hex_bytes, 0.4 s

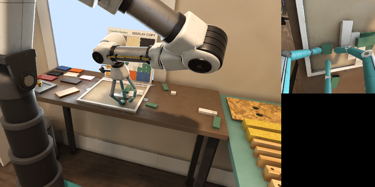R -49 451 780, 16 96 22, 70 -27 66, 35, tips 0 -26 199, 21 12 199, -18 10 198. Base. Camera 477, 2 47 88, 100 -5 0

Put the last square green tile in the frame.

8738A98447DF820802C9F8007EC80882881B8107C482680F800800800
